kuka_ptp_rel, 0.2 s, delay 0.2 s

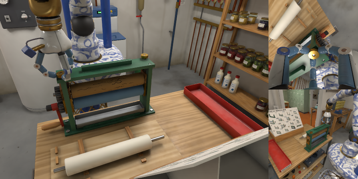R joints -2 14 -25 107 7 60 136, 445 -135 242, 0 0 -100, -95 -31 0, 27, tips 0 -21 133, 19 12 133, -19 10 133. Torso joints 585. Base. Camera 987 -124 519, -77 34 -54, 39 92 2

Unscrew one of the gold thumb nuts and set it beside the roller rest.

PTP_REL {A1 2.46, A2 -0.33, A3 3.01, A4 0.01, A5 -1.07, A6 0.02, A7 -20.73}
GRIP(8.7)
SET_thumb({thumb_x 0.0, thumb_y 6.9, thumb_z -3.8})
SET_index({index_x -8.3, index_y -4.5, index_z -5.9})
SET_middle({middle_x 7.9, middle_y -4.8, middle_z -6.7})
